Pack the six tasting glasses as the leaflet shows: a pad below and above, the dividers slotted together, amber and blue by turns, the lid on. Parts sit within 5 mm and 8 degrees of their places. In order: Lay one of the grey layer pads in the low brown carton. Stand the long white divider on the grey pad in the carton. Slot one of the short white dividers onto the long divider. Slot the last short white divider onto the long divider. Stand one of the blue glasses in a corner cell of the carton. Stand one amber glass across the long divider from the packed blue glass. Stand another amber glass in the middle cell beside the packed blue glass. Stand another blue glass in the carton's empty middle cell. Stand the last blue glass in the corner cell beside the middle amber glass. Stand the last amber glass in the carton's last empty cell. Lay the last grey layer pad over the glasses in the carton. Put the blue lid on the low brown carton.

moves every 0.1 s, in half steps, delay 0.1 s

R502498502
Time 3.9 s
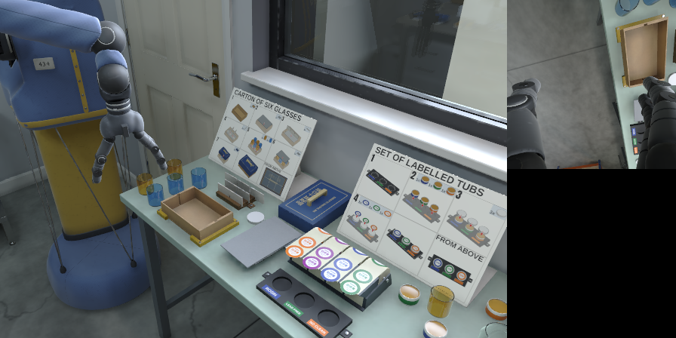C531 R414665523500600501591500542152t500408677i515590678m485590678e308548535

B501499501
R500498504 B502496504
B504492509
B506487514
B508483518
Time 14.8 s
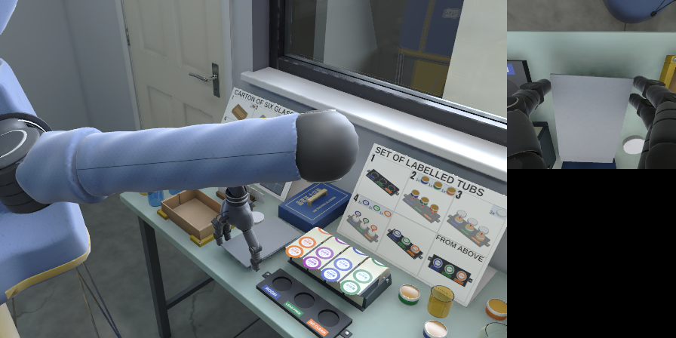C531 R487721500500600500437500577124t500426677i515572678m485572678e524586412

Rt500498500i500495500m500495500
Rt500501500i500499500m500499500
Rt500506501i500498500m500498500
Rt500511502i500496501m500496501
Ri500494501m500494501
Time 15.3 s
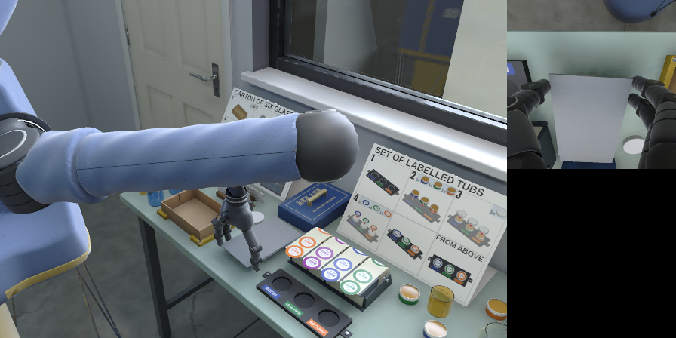C531 R487721500500600500437500577122t500426677i515570678m485570678e524586412

Rt500511501i500492501m500492501
R498494500i500491501m500491501
R498480500
R498462502
R496442502500498500500e490468481
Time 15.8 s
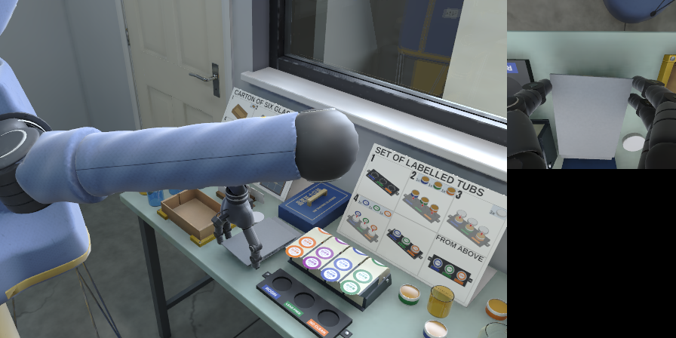C531 R488718500500600500437500577120t500427677i515570678m485570678e524585411

R494434503500496500500e488460481
R491446509500490500500e491468493
R489468517498484500500e497478512
R486484523498476500500
R484492529500470500500
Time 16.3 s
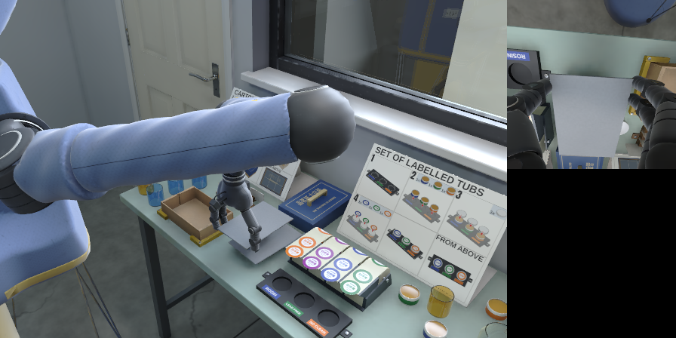C531 R486706502500600500429500571120t500427677i515570678m485570678e522575411

R479496530500466500500
R479496530500464500500
R479494532500464500500e505496535
R479494530500466500500e503492536
R479496530500466500500e501492540
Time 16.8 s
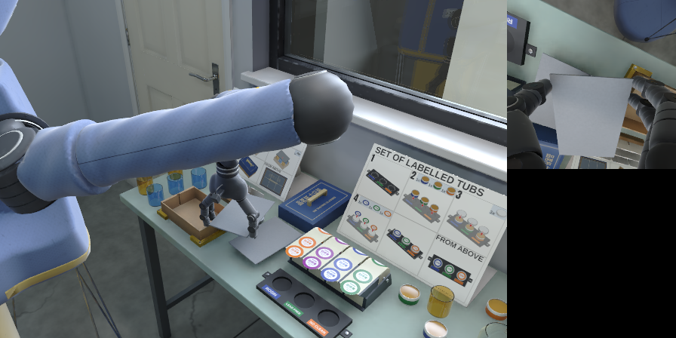C531 R481705511500600500410500544120t500427677i515570678m485570678e523574421

R479496530500466500500
R479496532502464500500
R479494532502464500500
R479494530500466500500
R479496530500466500500
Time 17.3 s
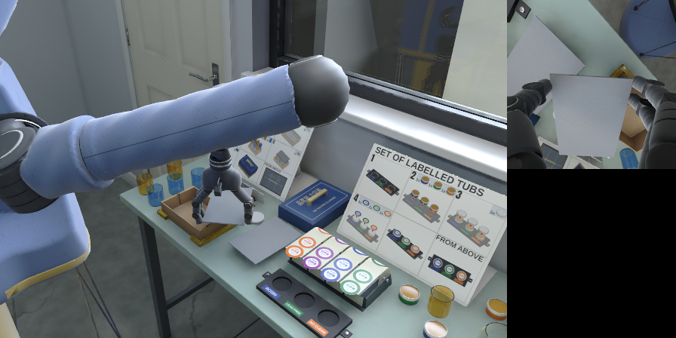C531 R476704519500600500401500511120t500427677i515570678m485570678e523571433

R479496532500464500500e499496536
R479496530500464500500e497492538
R479496530500466500500
R479494530500466500500
R479494530500464498500
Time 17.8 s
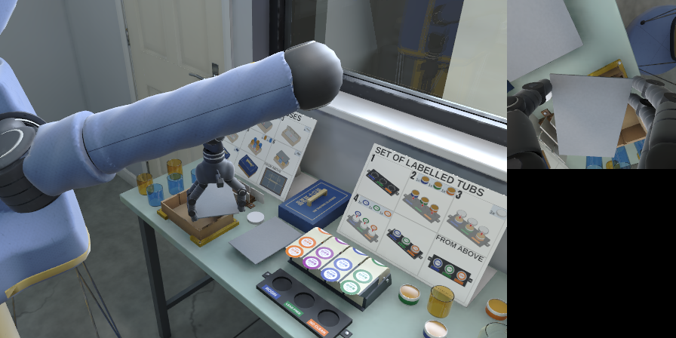C531 R471704527499600500403499477120t500427677i515570678m485570678e522569445

R479496530502464498500
R479496532502466500500
R479496532500466500500e493494536
R479496530500466500500e491490537
R480494526500468500500e494496530
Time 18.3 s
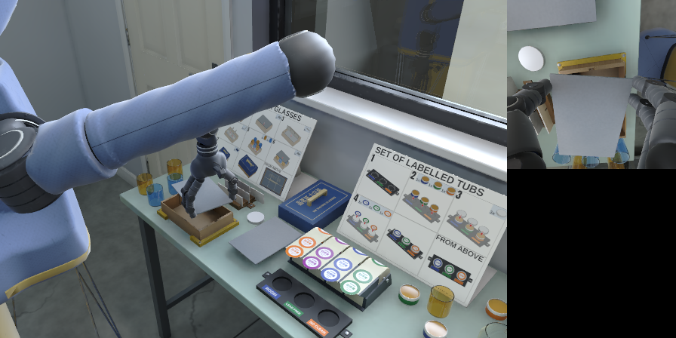C531 R466704536500600500416500446120t500427677i515570678m485570678e521567456

R484494521500476500500
R489498515500484500500
R495498508500492500500
hold
hold
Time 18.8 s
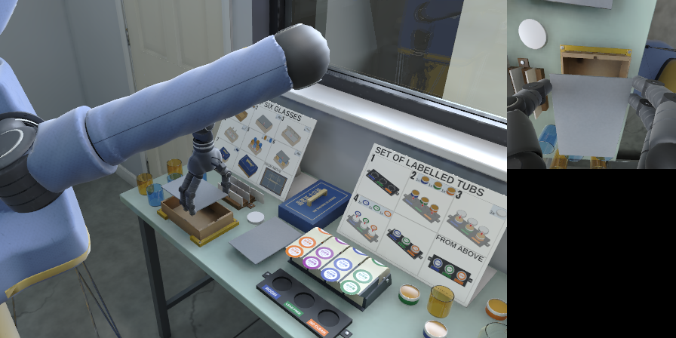C531 R463703540500600500426500432120t500427677i515570678m485570678e519566463

hold
R496494498496500496500
R498490496491500491500
R499484494485500485500
R499480490480500480500
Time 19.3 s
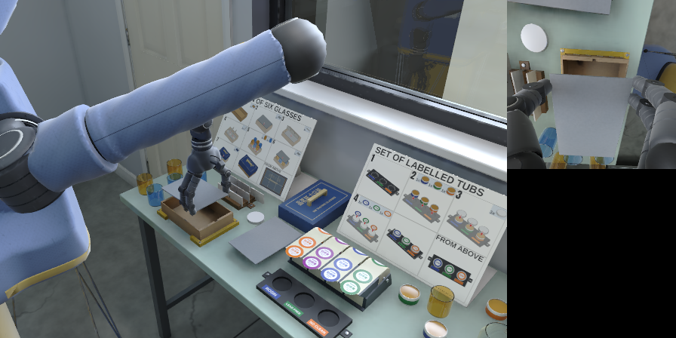C531 R464702539504600495426500432120t500427677i515570678m485570678e518564467

R497478488478500478500e452454592
R499480490478500478500e440442597
R497490494481500482500e441452587
R496504496487500485500e454472572
R494526500493500491500
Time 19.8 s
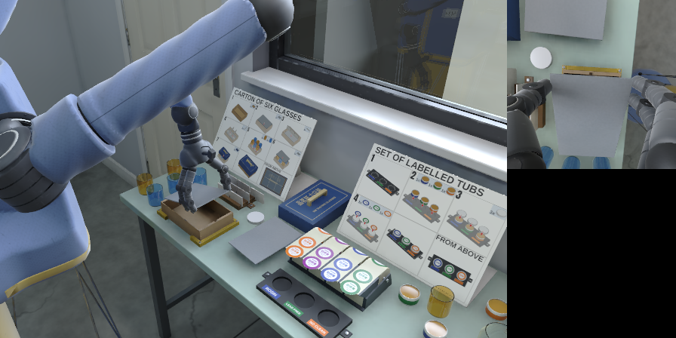C531 R464699536522595478426501432120t500427677i515570678m485570678e504551490

R492540505
R491544509498500500500e497536538
R491540509e495530534
R487532509e500534526
R489526507
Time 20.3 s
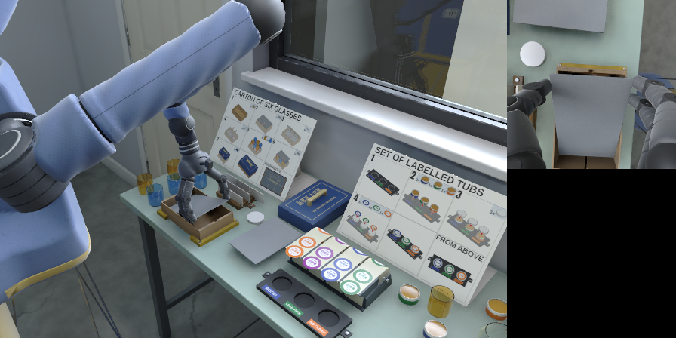C531 R463709537524594475427501432120t500427677i515570678m485570678e501556502

R494514505
hold
hold
hold
R498496500t500505501i500496501m500496501
Rt500499500i500500501m500500501
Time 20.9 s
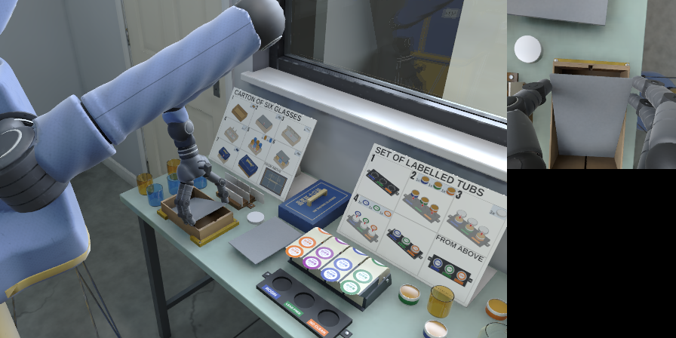C531 R462712538524594476427501432120t500427677i515570678m485570678e501560505

Rt500498500i500502500m500502500
Rt500497500i500503500m500503500
Rt500497500i500504500m500504500
Rt500493500i500508500m500507500
Rt500493500i500508500m500508500
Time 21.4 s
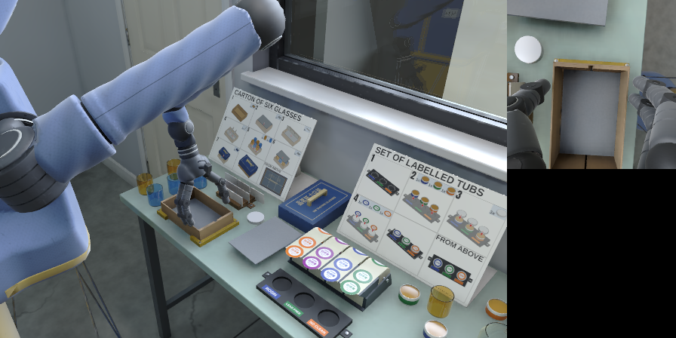C531 R462712538524594476427501432129t500423677i515575678m485575678e501560504

hold
hold
R498480502t500508500i500496500m500496500
R498462502t500515500i500489500m500489500
R501460508t500512500i500489500m500489500
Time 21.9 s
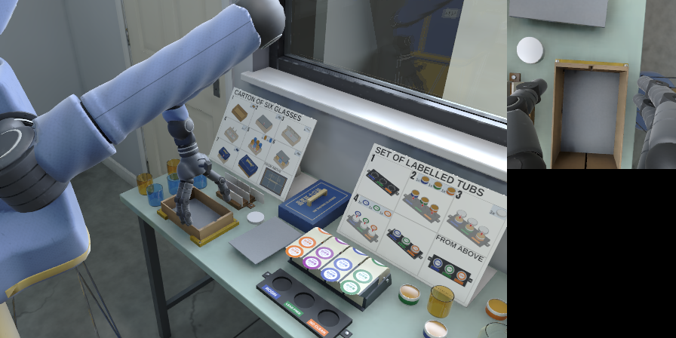C531 R462709538524594476427501432135t500422677i515579678m485579678e501559504

R508468519502500502500t500507500i500489500m500489500
R523480540503500508500i500489500m500489500
R537488559505500514500t500503500i500489500m500489500e519504467
R548492576506500519500t500505500i500489500m500489500e521510468
R553490585508500519500t500507500i500489500m500489500
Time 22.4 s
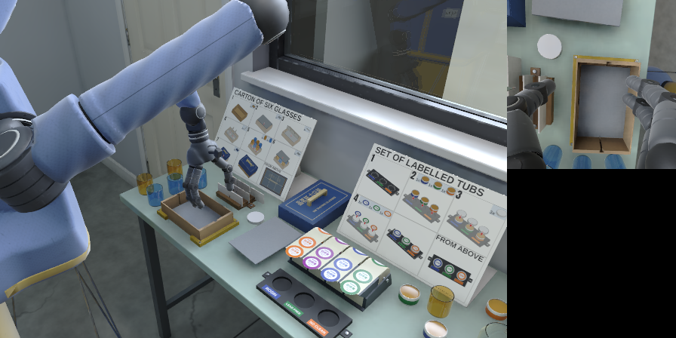C531 R468704549517596478427497432106t500433677i515561678m485561678e503555497

R553490587508500519500t500508500i500488500m500489500
R553490589508500519500t500508500i500488500m500488500
R553492589510498519500t500509500i500488500m500488500e512526497
R551492585510498519500t500509500i500488500m500488500
R544496574509500515500t500508500i500488500m500488500
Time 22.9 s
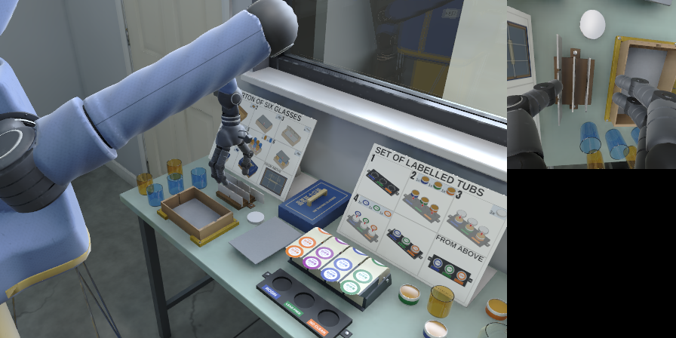C531 R483702573498599485428488431077t500445677i515544678m485544678e507560494

R537502561507500513500t500511500i500488500m500488500
R523514540505500506500t500512500i500487500m500487500
R508524519504500502500t500512500i500487500m500487500
R500518506t500513500i500487500m500487500
Rt500513500i500494500m500493500
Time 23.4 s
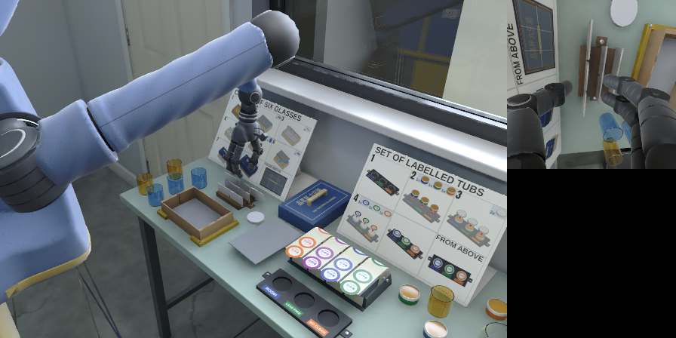C531 R490705585489599489430484431042t500461677i515525678m485525679e508568497

Rt500513500i500494500m500494500
Rt500513500i500496500m500496500
Rt500502499i500497499m500497499
R498502500t500504498i500494498m500494498
R498514500500504500500t500502499i500499499m500499499
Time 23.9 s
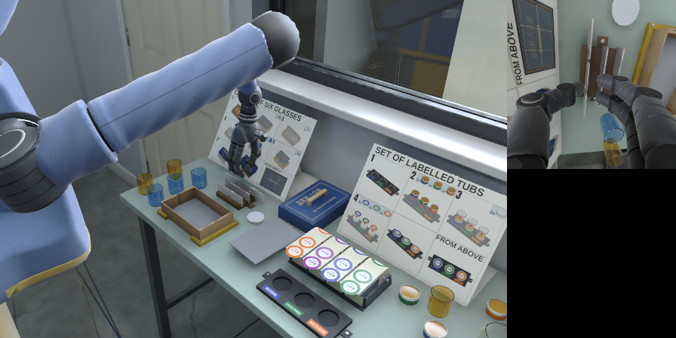C531 R490706585489599489430485431018t500476677i515517678m485517678e508568497

R498528500500506500500t500507499i500497499m500497499
R498540500t500508498i500496499m500496499e505530512
R498542500500502500500t500508498i500495499m500495499e503530514
R498536500t500499501i500503501m500503501
R496526500t500497502
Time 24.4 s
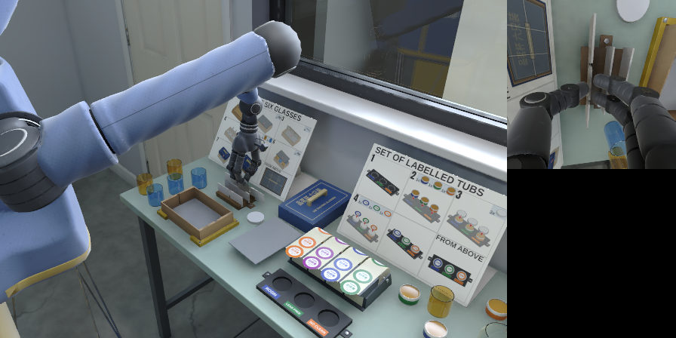C531 R490715585488599489427484433003t500486674i515512676m485512676e510574499

R496510500
hold
hold
R498498502
Rt500504500i500496500m500496500
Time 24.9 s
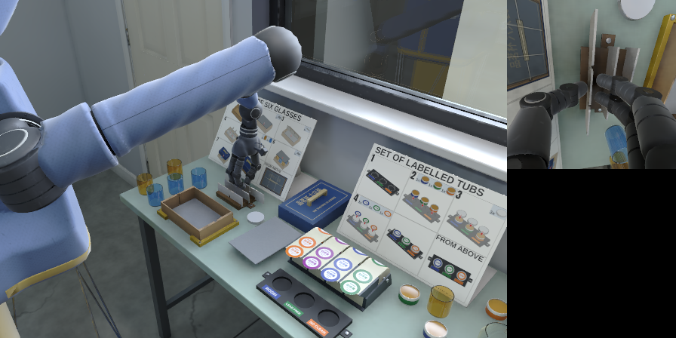C531 R490718585489599489427484433012t500482676i515516678m485516678e510576499

R498500500
Rt500504500i500496500m500496500
Rt500504500i500496500m500496500
Rt500504500i500496500m500496500
Rt500504500i500496500m500495500
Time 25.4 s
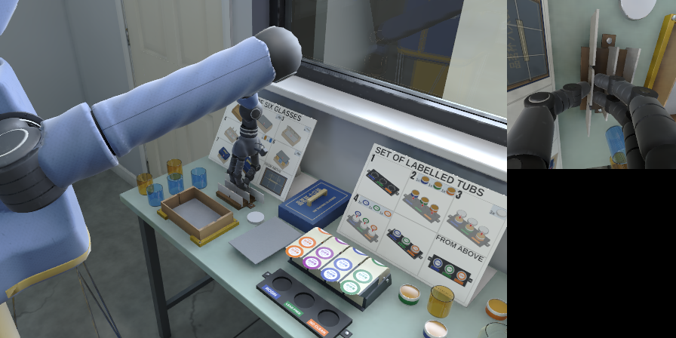C531 R490718585489599489427484433002t500487676i515512678m485512678e510577499

Rt500501500i500499500m500499500
Rt500508496i500494497m500494497
Rt500517491i500488494m500488494
Rt500522488i500483492m500483492
R498494502
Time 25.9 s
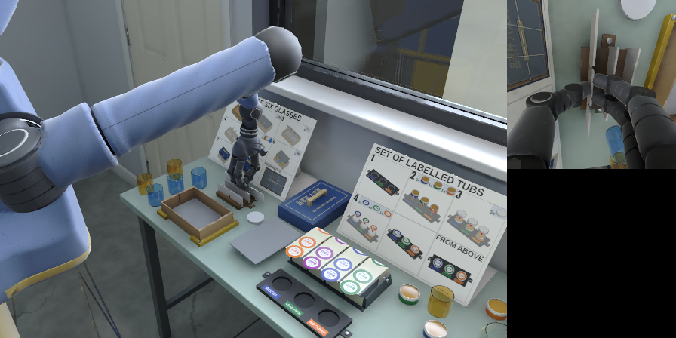C531 R490718585489599490427484433000t500490676i515510677m485510677e510577499

R498478500
R496458500
R494436500
R492424495
R479436482e493458483
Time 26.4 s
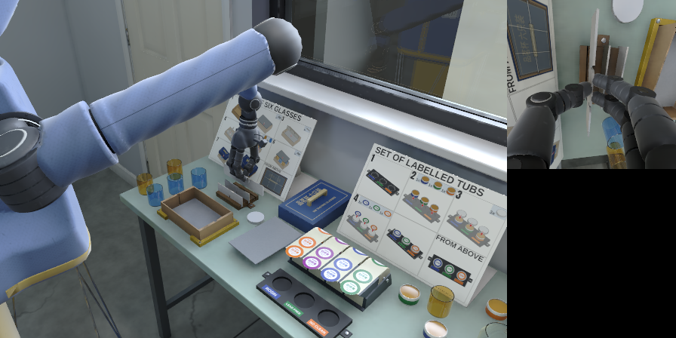C531 R490708585489599490428485433000t500490676i515509677m485509677e510572497

R460458469498500498500
R440478451
R425490438496500496500
R420494429e506490474
R417494431498500498500e504488476
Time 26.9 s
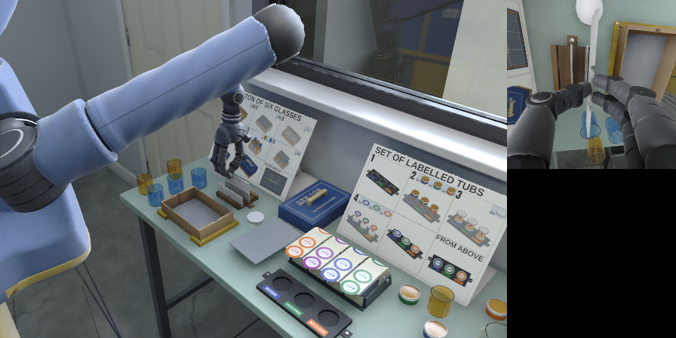C531 R478700574491599489427486433000t500490676i515509677m485509677e510563489

R416494429496500496500
R419494431
R427498438496500498500
R442504449e502502498
R460518469498502500500
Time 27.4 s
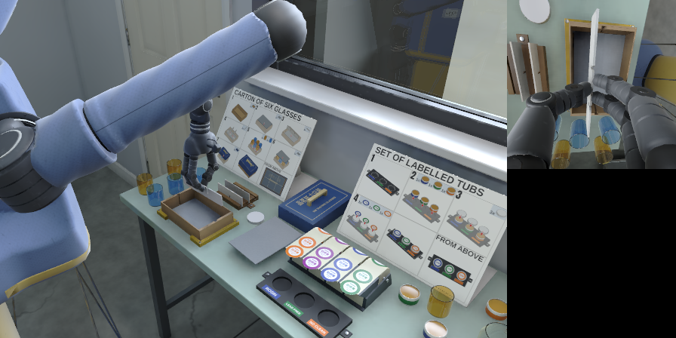C531 R456699553496599487427488433000t500490676i515509677m485509677e511560485

R479526486
R490520495
hold
R498498500
hold
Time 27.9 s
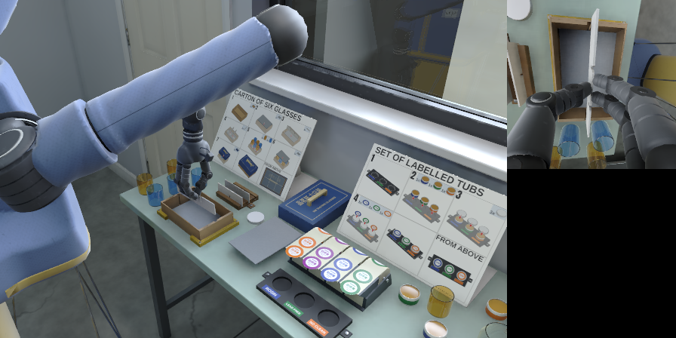C531 R452704550495599487426488434000t500490676i515509677m485509677e511563486

hold
R498504500498498502500
R498510500496498504500
R498516502
R496518502
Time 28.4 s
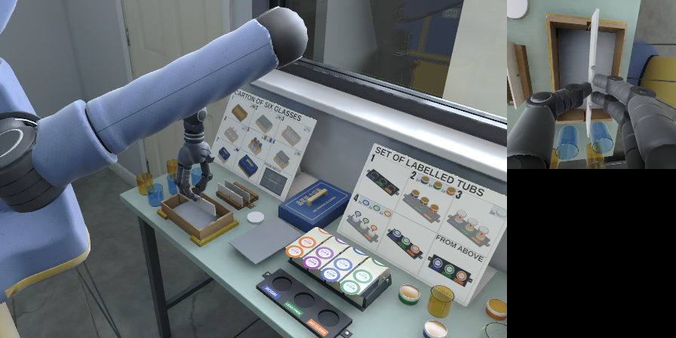C531 R452705550494599485427485434000t500490676i515509677m485509677e511564487

R496520502
R496518502
R498518502504500500500
R498518500506500502500
R500518496505500506500
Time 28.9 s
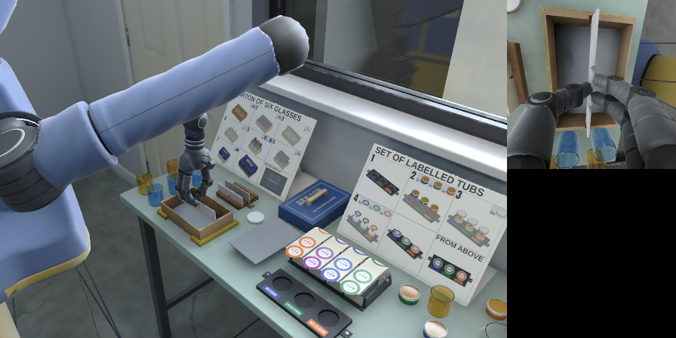C531 R452711550493599486427486433000t500490676i515509677m485509677e513569488

R502520496507500507500e519522467
R500526498
R498528500
R496516502
R496504500
